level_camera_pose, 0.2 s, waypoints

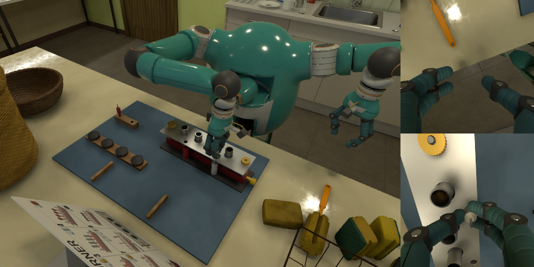R 66 565 541, -3 100 -2, -60 -4 -80, 2, tips 0 -10 144, 12 9 146, -12 11 146. L 438 493 544, 0 100 1, -53 -1 85, 37, tips 0 28 146, 12 -27 147, -12 -26 146. Base. Camera 683, 2 67 74, 100 -2 0
R517641385497600498440496420002t500500500i500500500m500500500 L609623386500600501447499585037t500500500i500500500m500500500 B500500500

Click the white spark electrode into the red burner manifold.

R516645385497600498440497420000t500518491i500486494m500485493 Li500500499
